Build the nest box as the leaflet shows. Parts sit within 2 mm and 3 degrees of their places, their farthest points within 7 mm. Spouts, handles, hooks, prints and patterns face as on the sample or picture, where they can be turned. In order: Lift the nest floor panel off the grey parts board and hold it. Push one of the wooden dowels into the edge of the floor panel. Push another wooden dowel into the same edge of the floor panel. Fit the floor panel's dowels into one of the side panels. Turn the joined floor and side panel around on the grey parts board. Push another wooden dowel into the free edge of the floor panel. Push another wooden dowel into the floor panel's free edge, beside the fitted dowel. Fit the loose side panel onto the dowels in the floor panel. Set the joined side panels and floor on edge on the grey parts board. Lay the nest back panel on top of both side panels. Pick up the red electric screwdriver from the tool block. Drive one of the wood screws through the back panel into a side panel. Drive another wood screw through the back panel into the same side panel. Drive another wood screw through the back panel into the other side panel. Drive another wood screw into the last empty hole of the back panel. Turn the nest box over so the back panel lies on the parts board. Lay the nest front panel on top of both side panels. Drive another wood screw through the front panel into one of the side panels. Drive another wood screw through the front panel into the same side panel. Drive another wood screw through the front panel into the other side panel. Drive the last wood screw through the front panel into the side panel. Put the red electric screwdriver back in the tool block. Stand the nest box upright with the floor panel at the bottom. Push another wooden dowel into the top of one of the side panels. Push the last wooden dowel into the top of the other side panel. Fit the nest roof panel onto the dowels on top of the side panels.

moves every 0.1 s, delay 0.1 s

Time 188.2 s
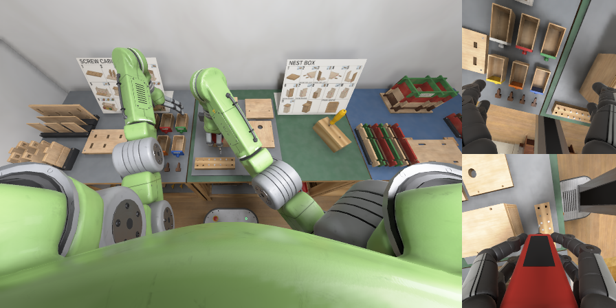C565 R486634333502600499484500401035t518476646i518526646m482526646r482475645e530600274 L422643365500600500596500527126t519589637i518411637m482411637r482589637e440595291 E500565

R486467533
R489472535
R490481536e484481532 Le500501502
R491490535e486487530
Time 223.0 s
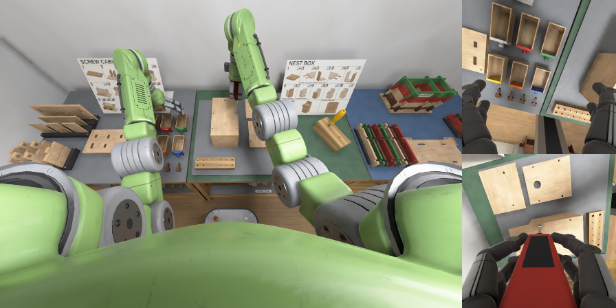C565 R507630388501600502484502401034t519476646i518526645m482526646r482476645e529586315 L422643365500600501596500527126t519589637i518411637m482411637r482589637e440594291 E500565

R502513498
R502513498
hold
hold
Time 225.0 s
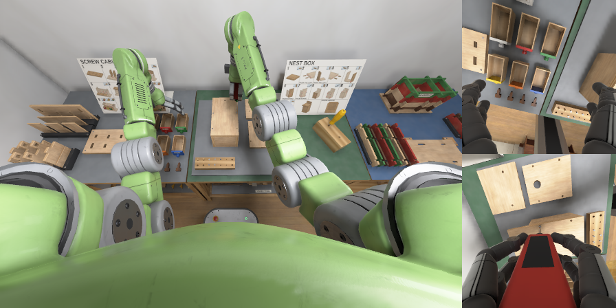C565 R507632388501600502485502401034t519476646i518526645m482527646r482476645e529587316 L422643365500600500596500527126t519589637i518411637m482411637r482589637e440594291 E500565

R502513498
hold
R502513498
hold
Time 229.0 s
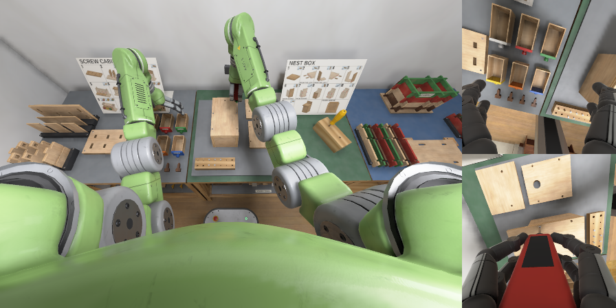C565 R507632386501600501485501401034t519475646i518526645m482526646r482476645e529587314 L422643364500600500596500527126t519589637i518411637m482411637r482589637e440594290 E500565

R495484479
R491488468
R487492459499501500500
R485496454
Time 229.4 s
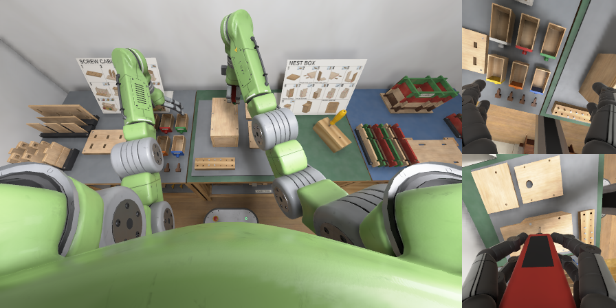C565 R504627377501600501484501401034t519476646i518526645m482527646r482476645e529587308 L422643364500600500596500527126t519589637i518411637m482411637r482589637e440594289 E500565

R483498451
R483499450
R484501450499501500500
R485507452
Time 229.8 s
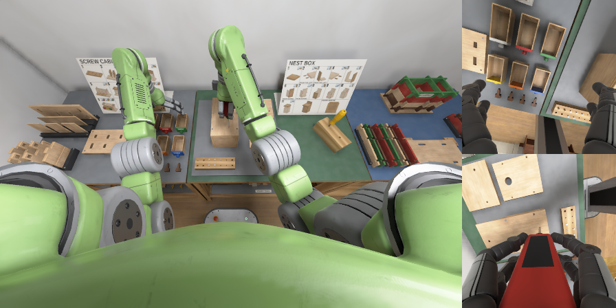C565 R496627356500600501483501402034t519476646i518526645m482527646r482476645e528591292 L422643364500600500596500527126t519589637i518411637m482411637r482589637e441594290 E500565

R486513455e504506469 Le500501502
R487522459
R489530464
R491534470
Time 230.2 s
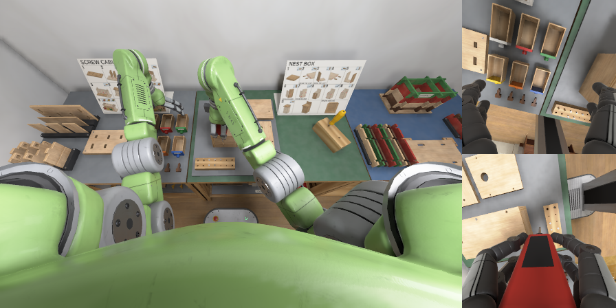C565 R490635338501600501482501402034t519476646i518526645m482527646r482476645e530597278 L422644365500600500596500527126t519589637i518411637m482411637r482589637e440595291 E500565

R491532477
R494525485
R497518491
R498510495
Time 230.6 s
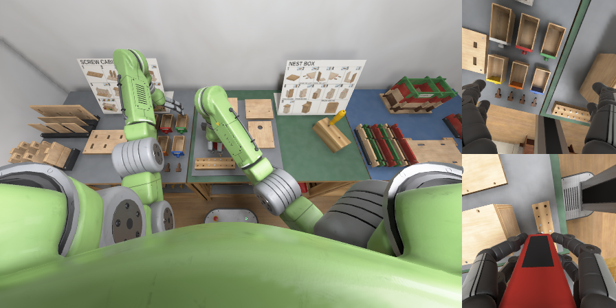C565 R487648329501600500482500402034t519476646i518526645m482527646r482476645e532608271 L422644365500600500596500527126t519589637i518411637m482411637r482589637e440595290 E500565

R500505498
hold
R501499499
hold
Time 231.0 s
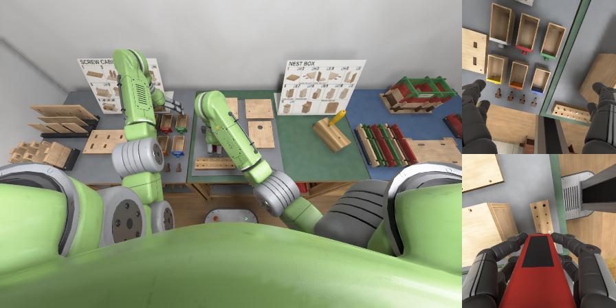C565 R486651329501600500482500402034t519476646i518526645m482527646r482476645e532610270 L422644365500600500596500527126t519589637i518411637m482411637r482589637e440595290 E500565

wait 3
R501500499
R501503499
R501505499500499500500
R502506499501499500500
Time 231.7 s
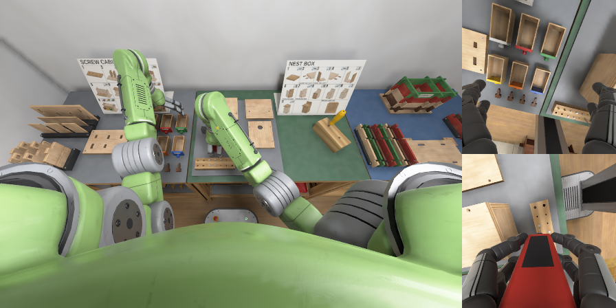C565 R486652329501600500482500402034t519476646i518526645m482527646r482476645e532611271 L422644365500600500596500527126t519589637i518411637m482411637r482589637e440595290 E500565

R502506499501499500500
R501506499
R501504499
R501504499
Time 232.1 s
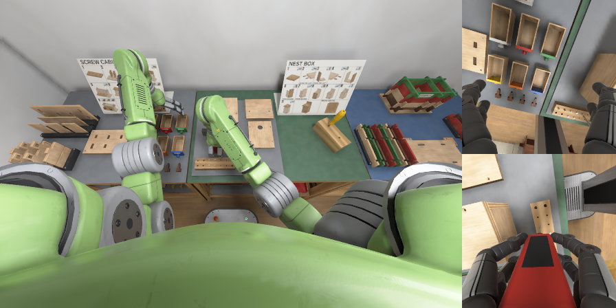C565 R486655329501600501484501401034t519476646i518526645m482527646r482476645e532613270 L422644365500600500596500527126t519589637i518411637m482411637r482589637e440595290 E500565

R501504499
hold
hold
hold
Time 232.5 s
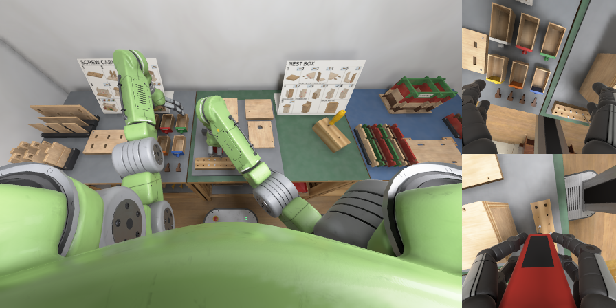C565 R486655330501600501484501401034t519476646i518526645m482527646r482476645e532613271 L422644365500600500596500527126t519589637i518411637m482411637r482589637e440595291 E500565

hold
hold
hold
hold
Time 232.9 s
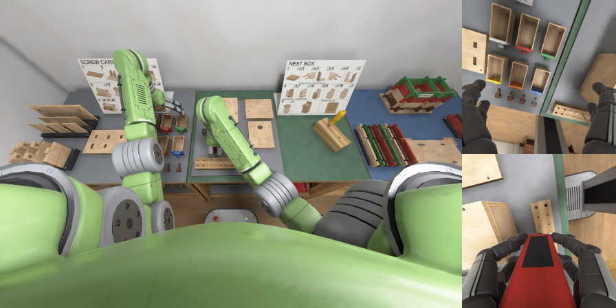C565 R486656330501600501484501401034t519476646i518526645m482527646r482476645e532613270 L422644365500600500596500527126t519589637i518411637m482411637r482589637e440595291 E500565

hold
R501501498
R501499498
R501493499
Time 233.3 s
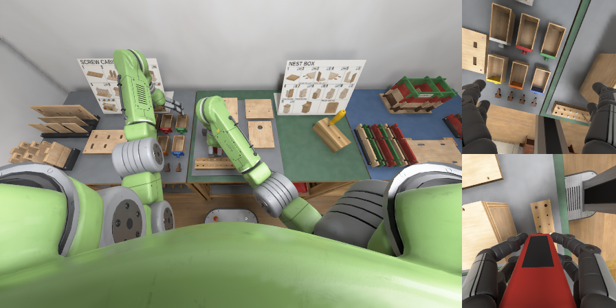C565 R486656329501600501484501401034t519476646i518526645m482527646r482476645e532613270 L422644365500600500596500527126t519589637i518411637m482411637r482589637e440595291 E500565

R501487500
R500479501
R500473501
R498466506
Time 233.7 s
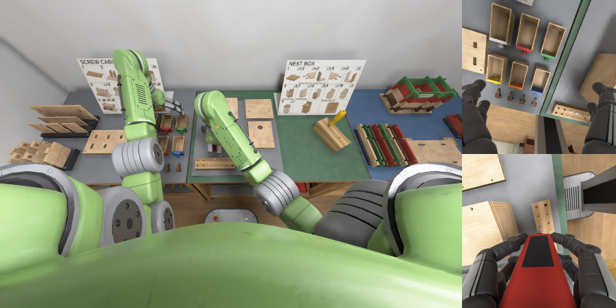C565 R486650330501600501484501401034t519476646i518526645m482527646r482476645e532610271 L422644364500600500596500527126t519589637i518411637m482411637r482589637e440595290 E500565

R497461511
R495457518
R495456524
R501461528
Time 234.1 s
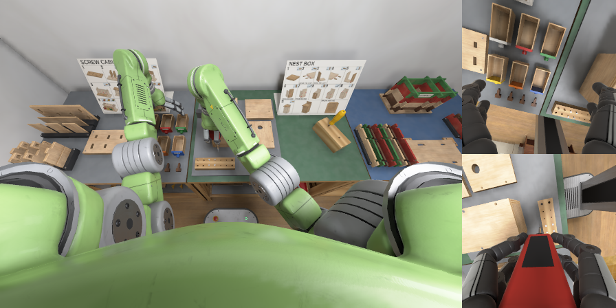C565 R484633336501600501484501401034t519476646i518526645m482527646r482476645e528598277 L422644365500600500596500527126t519589637i518411637m482411637r482589637e440595291 E500565

R509468530
R521478530
R532487528
R539494526
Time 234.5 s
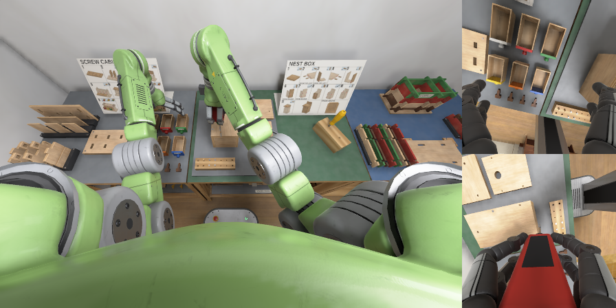C565 R490621350501600500484500401034t519476646i518526645m482527646r482476645e526586286 L422644364500600500596500527126t519589637i518411637m482411637r482589637e441595290 E500565

R540499524
R533503520
R523504514
R513503508
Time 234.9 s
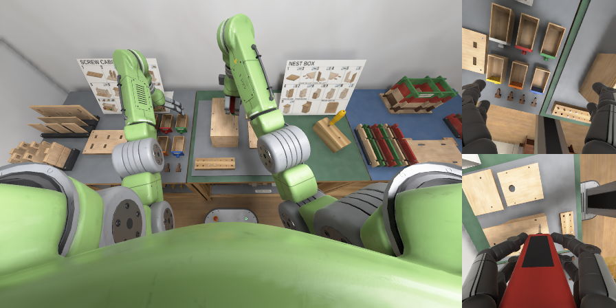C565 R504622360500600500484500401034t519476646i518526645m482527646r482476645e531585292 L422644364500600500596500527126t519589637i518411637m482411637r482589637e440595290 E500565

R506502503
R503500500
hold
hold
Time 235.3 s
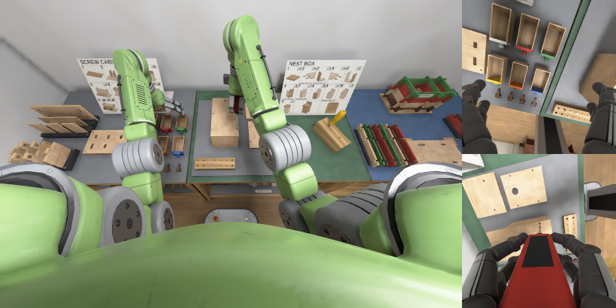C565 R507623362501600500484501401034t519476646i518526645m482527646r482476645e533586293 L422644364500600500596500527126t519589637i518411637m482411637r482589637e441595290 E500565

R501499498
hold
hold
hold
R501499498
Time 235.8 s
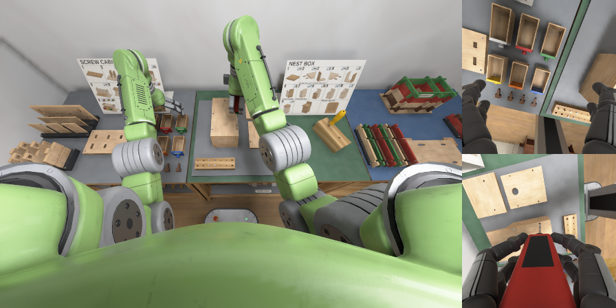C565 R507623362501600501484501401034t519476646i518526645m482527646r482476645e532586293 L422644364500600500596500527126t519589637i518411637m482411637r482589637e440595290 E500565

R501501498
R502504498
R502506498
R502507499
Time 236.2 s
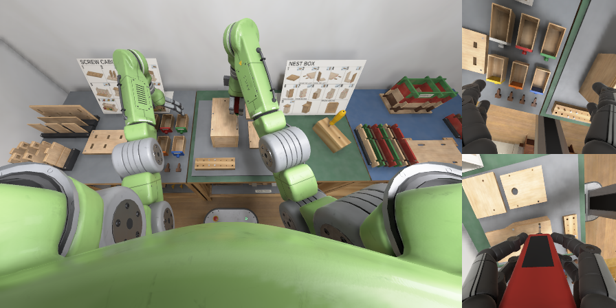C565 R507625362501600501484501401034t519476646i518526645m482527646r482476645e533587293 L422644364500600500596500527126t519589637i518411637m482411637r482589637e440595290 E500565

R501508499
R501507498
R501505498501499500500
R501504498
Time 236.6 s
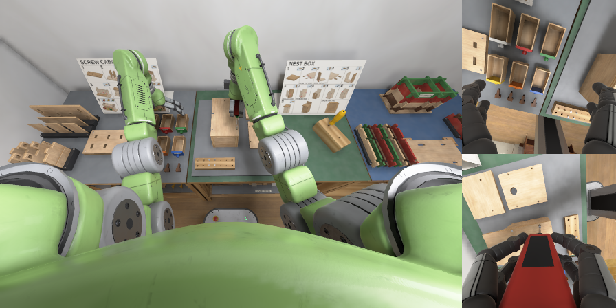C565 R507629362501600501484501401034t519476646i518526645m482527646r482476645e533590292 L422644364500600500596500527126t519589637i518411637m482411637r482589637e440595290 E500565

R501503498500500500500
R501501499
R501500499
hold
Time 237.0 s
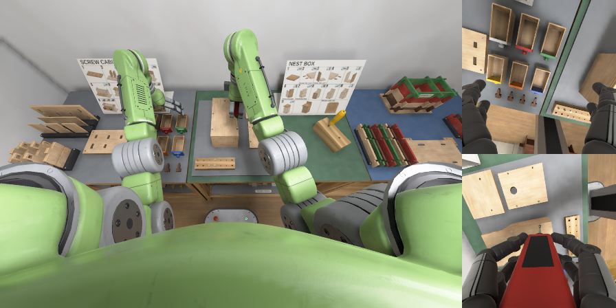C565 R507630362501600501484501401034t519476646i518526645m482527646r482476645e533592292 L422644364500600500596500527126t519589637i518411637m482411637r482589637e440595290 E500565

hold
R501501499
R501504499
R501507498
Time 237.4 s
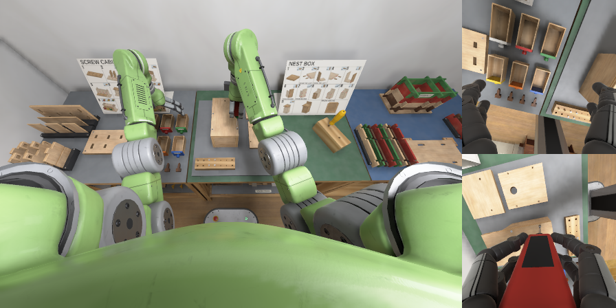C565 R507630362501600501484501401034t519476646i518526645m482527646r482476645e533592293 L422644364500600500596500527126t519589637i518411637m482411637r482589637e440595290 E500565

R501509498
R501510499
R501511499
R502511499
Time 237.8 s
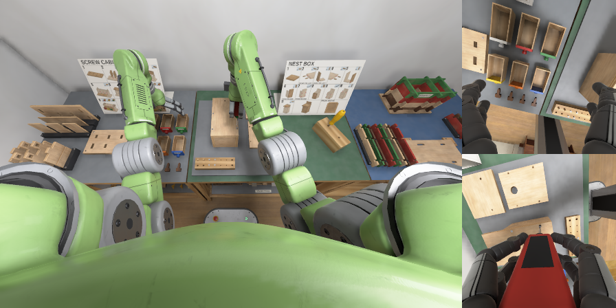C565 R507631363501600502484502401034t519476646i518526645m482527646r482477645e533592294 L422644365500600501596500527126t519589637i518411637m482411637r482589637e440595291 E500565

R502512499
hold
hold
hold
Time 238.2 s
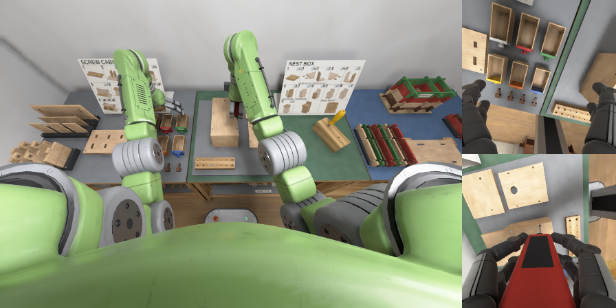C565 R507631363501600502485502401034t519476646i518526645m482527646r482477645e533592294 L422644365500600500596500527126t519589637i518411637m482411637r482589637e440595292 E500565

hold
hold
hold
R501511499
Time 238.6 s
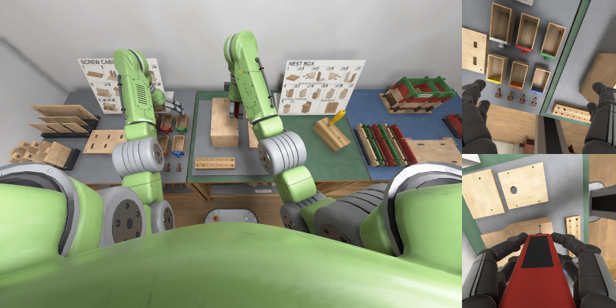C565 R507631363501600501485501401034t519476646i518526645m482527646r482477645e533593294 L422644365500600500596500527126t519589637i518411637m482411637r482589637e440595291 E500565

hold
hold
R501511498
hold
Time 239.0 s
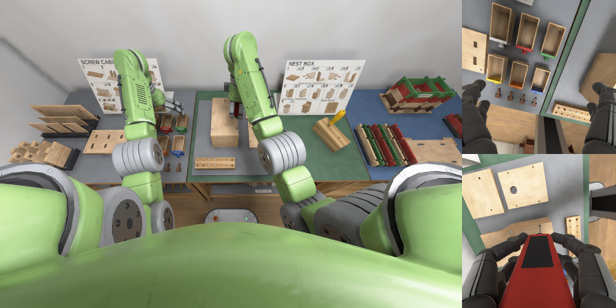C565 R507632363501600501485501401034t519476646i518526645m482527646r482477645e533593294 L422644365500600500596500527126t519589637i518411637m482411637r482589637e440595291 E500565

hold
R501511499
hold
R502511498
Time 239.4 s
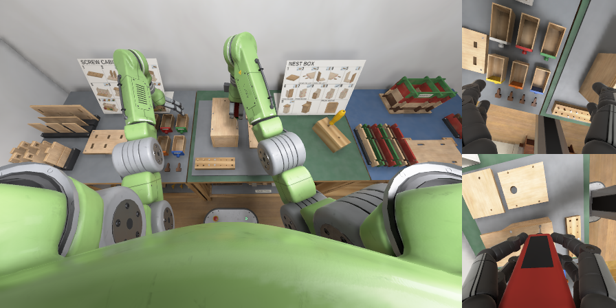C565 R507632363501600501485502401034t519476646i518526645m482527646r482477645e533593294 L422644365500600500596500527126t519589637i518411637m482411637r482589637e440595291 E500565

hold
R501511499
R501511499
hold
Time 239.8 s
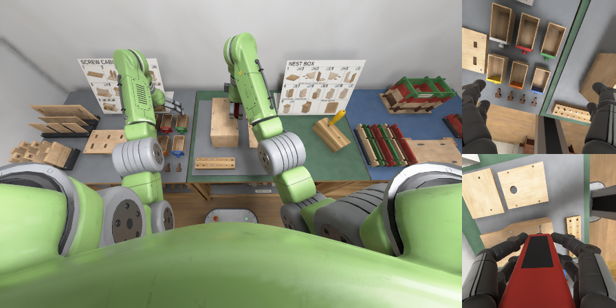C565 R507632363501600501485502401034t519476646i518526645m482527646r482477645e533593294 L422644365500600500596500527126t519589637i518411637m482411637r482589637e440595291 E500565

R502511499
R502511499
hold
R501511498
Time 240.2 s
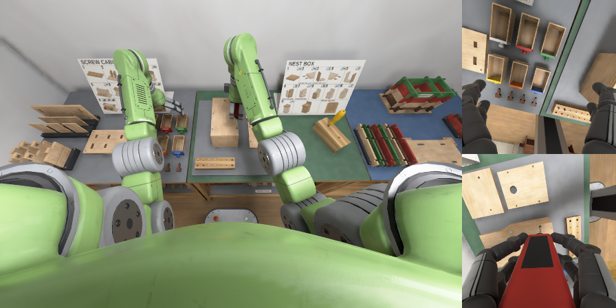C565 R507633363501600501485501401034t519476646i518526645m482527646r482477645e533593294 L422644365500600500596500527126t519589637i518411637m482411637r482589637e440595291 E500565

hold
R502511499
R502511499
hold
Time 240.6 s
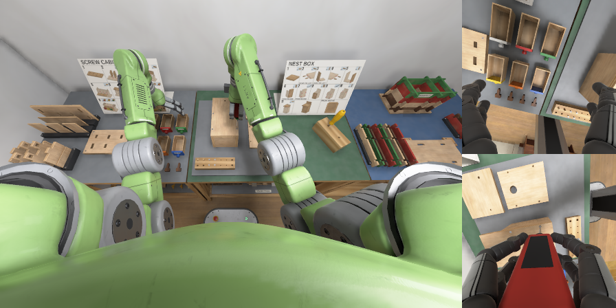C565 R507633363501600501485501401034t519476646i518526645m482527646r482477645e533594294 L422644365500600500596500527126t519589637i518411637m482411637r482589637e440595291 E500565

R501511499
hold
R502512498
hold
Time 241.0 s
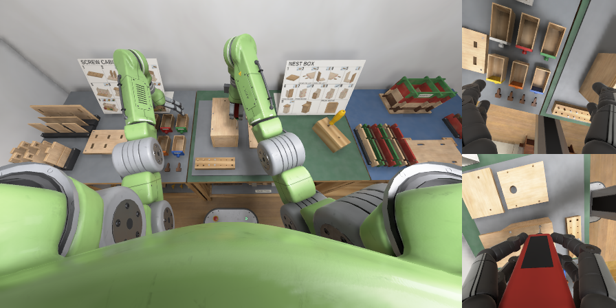C565 R507633363501600501485501401034t519476646i518526645m482527646r482477645e533594294 L422644365500600500596500527126t519589637i518411637m482411637r482589637e440595292 E500565

hold
hold
hold
R501511499
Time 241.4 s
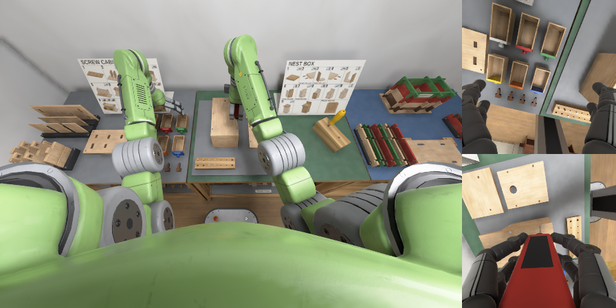C565 R507633363501600501485502401034t519476646i518526645m482527646r482477645e533594294 L422644365500600500596500527126t519589637i518411637m482411637r482589637e440595292 E500565

hold
R502512498
hold
hold
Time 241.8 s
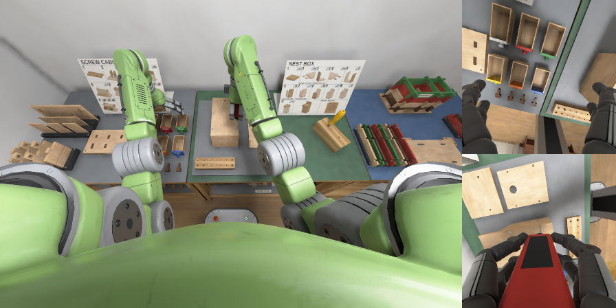C565 R507634363501600501485502401034t519476646i518526645m482527646r482477645e533594294 L422644365500600500596500527126t519589637i518411637m482411637r482589637e440595292 E500565

R501511499
hold
hold
hold
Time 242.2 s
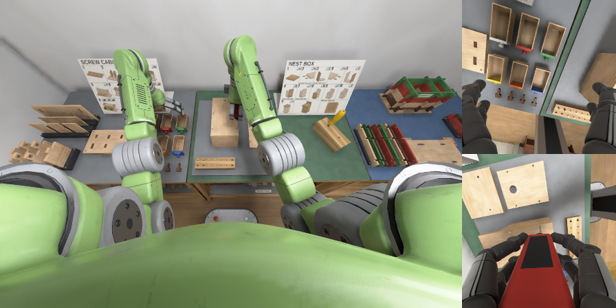C565 R507634363501600501485501401034t519476646i518526645m482527646r482477645e533594294 L422644365500600500596500527126t519589637i518411637m482411637r482589637e440595292 E500565

hold
R502511498
hold
hold
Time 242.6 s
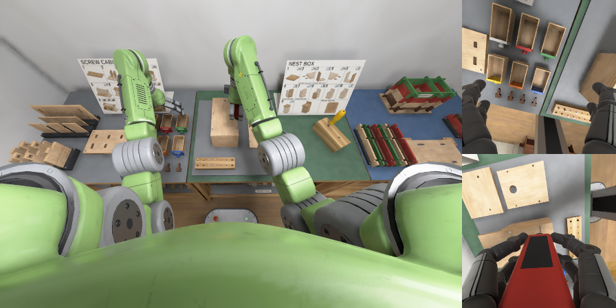C565 R507634363501600501486502401034t519475646i518525645m482527646r482477645e533595294 L422644365500600500596500527126t519589637i518411637m482411637r482589637e440595291 E500565

R501512499
hold
hold
hold
